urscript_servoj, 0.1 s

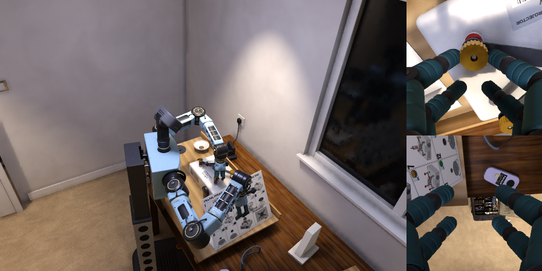R joints 111 90 -83 123 106 -113 114, 335 -371 404, 0 0 -100, 20 -98 0, 38, tips 19 -27 131, 19 28 131, -19 27 131, -19 -27 131. L joints 95 28 -100 113 -89 81 164, 387 42 234, 1 0 -100, 19 98 0, 23, tips 19 19 132, 19 -20 132, -19 -16 131, -19 16 131. Torso joints 757. Base. Camera -115 -1277 1607, 23 77 -60, 96 -27 3
servoj([1.9391, 1.5748, -1.4456, 2.1507, 1.8508, -1.9795, 1.9977]) # right
rq_move(167) # right
set_thumb([0.019, -0.027, 0.131]) # right
set_index([0.019, 0.028, 0.131]) # right
set_middle([-0.019, 0.027, 0.131]) # right
set_ring([-0.019, -0.027, 0.131]) # right
servoj([1.6558, 0.4907, -1.7470, 1.9680, -1.5619, 1.4106, 2.8550]) # left
rq_move(202) # left
set_thumb([0.019, 0.019, 0.132]) # left
set_index([0.019, -0.020, 0.132]) # left
set_middle([-0.019, -0.016, 0.131]) # left
set_ring([-0.019, 0.016, 0.131]) # left
set_torso([0.757])
set_base([0.000, 0.000, 0.0000])

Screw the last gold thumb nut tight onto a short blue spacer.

rq_move(166) # right
servoj([1.6601, 0.4762, -1.7517, 1.9617, -1.5564, 1.4057, 2.6613]) # left
rq_move(238) # left
set_thumb([0.019, 0.010, 0.128]) # left
set_index([0.019, -0.003, 0.125]) # left
set_middle([-0.019, -0.004, 0.125]) # left
set_ring([-0.019, 0.004, 0.125]) # left
set_base([0.000, 0.000, -0.0004])
